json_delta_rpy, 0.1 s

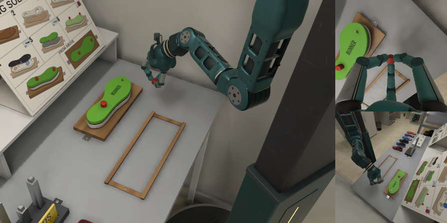R 453 43 107, 23 2 -97, -72 -67 -18, 15, tips 0 -16 152, 13 7 151, -14 8 152. Base. Camera -366 593 934, 57 -43 -71, -54 -84 8

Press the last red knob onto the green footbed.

{"arm": {"position": {"x": 17.4, "y": 14.3, "z": -1.2}, "rotation": {"roll": -0.2, "pitch": 2.3, "yaw": 0.4}}}
